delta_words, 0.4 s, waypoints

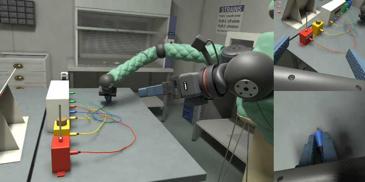R -156 495 1432, 0 75 66, 100 0 -1, 13. L 67 150 524, -69 37 62, 69 7 72, 110. Camera 512, 2 28 96, 100 -7 0

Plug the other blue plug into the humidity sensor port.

R left 1 up 13 away 1 tipaway 0 close 13 L right 0 tipaway 0
